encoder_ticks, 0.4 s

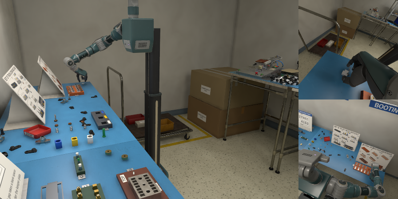R joints 38 64 -61 77 -115 107 21, 354 -508 943, -1 -34 -94, -100 4 -1, 20, tips 15 22 125, 16 71 126, 7 43 74, -10 40 66, -22 39 59. Torso joints 880. Base. Camera 615 1511 1389, -39 -87 -30, -91 41 1
2479,2776,1350,2925,742,3264,2283,20,15,22,125,16,71,126,7,43,74,-10,40,66,-22,39,59,880,0,0,2048

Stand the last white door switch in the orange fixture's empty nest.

2469,2747,1354,2861,755,3246,2302,20,15,22,125,15,71,126,7,43,74,-10,40,65,-21,39,59,880,0,0,2048
